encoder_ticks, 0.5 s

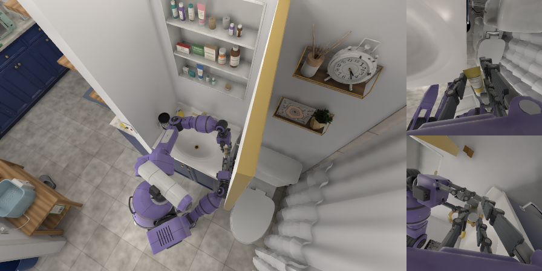R joints 27 -8 -10 112 -125 56 19, 527 174 1035, 45 89 -6, 27 -20 -94, 23. L joints 54 69 -20 103 -88 91 97, 544 240 1032, 4 -36 -93, 85 -48 22, 38. Torso joints 486. Camera 291 -248 2448, 8 42 -90, 95 -30 -6
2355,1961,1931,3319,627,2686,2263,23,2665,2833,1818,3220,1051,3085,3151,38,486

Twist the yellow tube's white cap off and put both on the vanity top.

2341,1942,1942,3309,634,2689,2692,12,2668,2832,1816,3217,1051,3086,3180,38,486
